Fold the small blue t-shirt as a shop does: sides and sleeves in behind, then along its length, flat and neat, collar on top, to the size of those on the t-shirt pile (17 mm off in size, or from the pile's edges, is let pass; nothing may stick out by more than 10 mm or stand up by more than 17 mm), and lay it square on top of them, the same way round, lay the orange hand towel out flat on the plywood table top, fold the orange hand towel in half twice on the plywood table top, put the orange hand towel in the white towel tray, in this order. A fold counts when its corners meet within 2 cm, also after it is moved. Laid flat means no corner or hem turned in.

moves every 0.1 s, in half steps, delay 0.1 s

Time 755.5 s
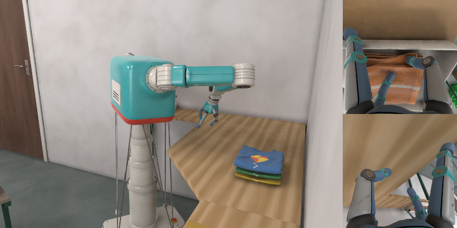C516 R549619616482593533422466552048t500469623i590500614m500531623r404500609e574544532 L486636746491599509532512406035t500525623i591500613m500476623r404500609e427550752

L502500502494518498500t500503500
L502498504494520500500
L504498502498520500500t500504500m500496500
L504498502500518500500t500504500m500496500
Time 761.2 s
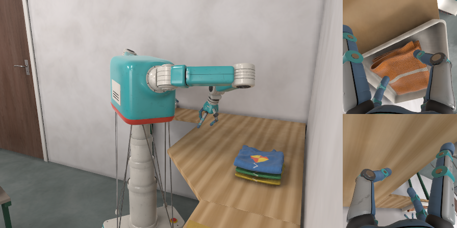C516 R549619616482593533422466552048t500469623i590500614m500531623r404500609e574544532 L489626748495600507487506401070t500542623i594500610m500459623r406500611e425544752

L499504490502508502500t500496500i502500498m500503500r497500497
L499506488502506502500t500492499i502500498m500511498r498500498
L501506488502506502500t500500501i503500498m500500501r497500497
L501504490502508502500t500496501m500503501
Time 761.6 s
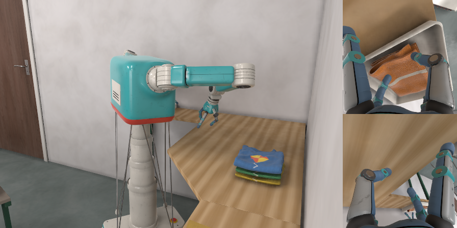C516 R549619616482593533422466552048t500469623i590500614m500531623r404500609e574544532 L489627746494599508482507402054t500535622i594500611m500468622r407500612e426546752

L501504490502508502500t500496501
L499504490502506502500t500492498i499500500m500511497r497500498
L499504490502506502500t500498500i501500499m500502500r496500497
L501504490502508504500t500495500m500504500
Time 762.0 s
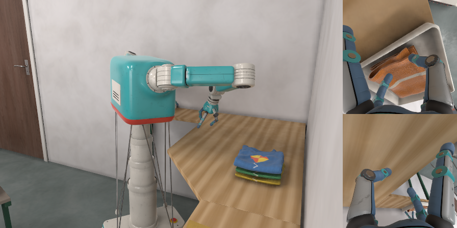C516 R549619616482593533422466552048t500469623i590500614m500531623r404500609e574544532 L489629744493599510477508403045t500530622i595500610m500472622r406500611e427547752

L501504490502508504500m500502502
L499504490502506502500t500496500
L499504488502506502500t500495500m500505500
L499504490502506502500t500495500m500506500
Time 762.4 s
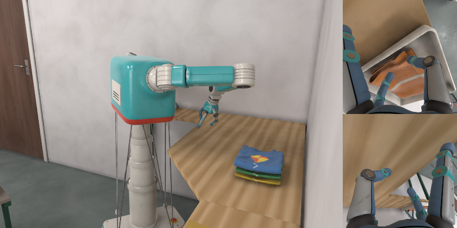C516 R549619616482593533422466552048t500469623i590500614m500531623r404500609e574544532 L489630742491599512471509405037t500525623i597500608m500475624r405500610e429550753

L498502492502506502500t500495500m500506499
L498504494t500497499i499500501m500506498r499500499
L500510498t500499500m500501500
L498510500r498500498
